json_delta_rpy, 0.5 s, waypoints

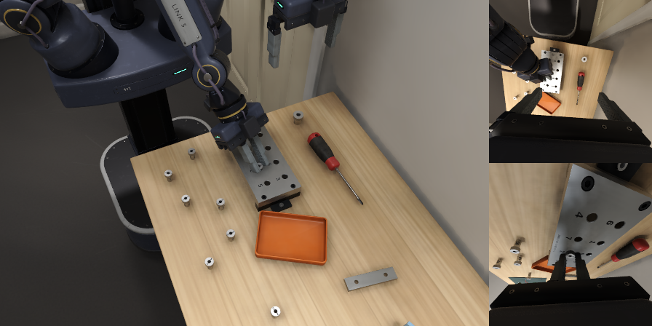R 513 103 855, 56 18 -81, -31 95 0, 17. L 470 209 1087, 0 0 -100, 0 100 0, 110. Camera 947 -161 1567, -51 27 -81, 47 89 0

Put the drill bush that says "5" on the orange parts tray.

{"right": {"position": {"x": -0.8, "y": -1.4, "z": 33.8}, "rotation": {"roll": -0.1, "pitch": 0.0, "yaw": -0.1}, "grip": 0.00}, "left": {"position": {"x": -0.3, "y": -0.7, "z": 0.2}, "rotation": {"roll": 0.1, "pitch": -0.1, "yaw": 0.0}}}
